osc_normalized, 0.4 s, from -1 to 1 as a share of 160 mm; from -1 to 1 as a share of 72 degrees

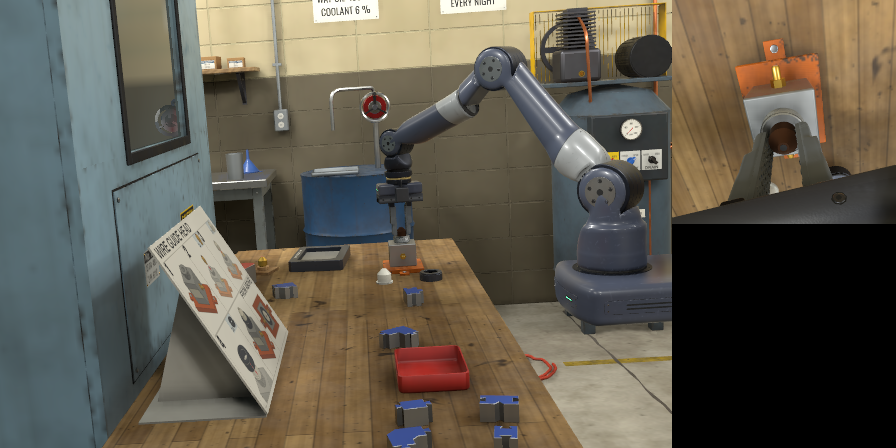R 490 -336 101, 0 0 -100, -99 -12 0, 24. Base. Camera 616 1796 476, 2 -99 -16, -100 -1 -7

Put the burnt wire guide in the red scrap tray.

[0.005, 0.127, 0.189, 0.000, 0.000, 0.000, 1.00, 0.000, 0.000, 0.000]
